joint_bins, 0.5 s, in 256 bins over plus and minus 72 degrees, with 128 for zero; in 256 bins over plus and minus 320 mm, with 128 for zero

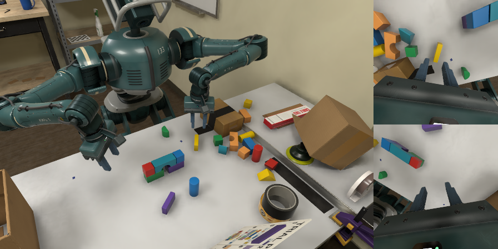R joints 92 60 -75 102 105 -102 1, 430 -273 186, -8 17 -98, 69 -70 -18, 46. L joints 103 35 -98 121 98 -84 52, 355 94 114, 0 1 -100, -55 -83 0, 33. Torso joints 261. Base. Camera 999 -353 744, -67 41 -63, 52 85 0

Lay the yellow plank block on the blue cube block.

139 137 126 104 137 120 152 107 125 126 126 128 124 130 130 77 127 128 128 128
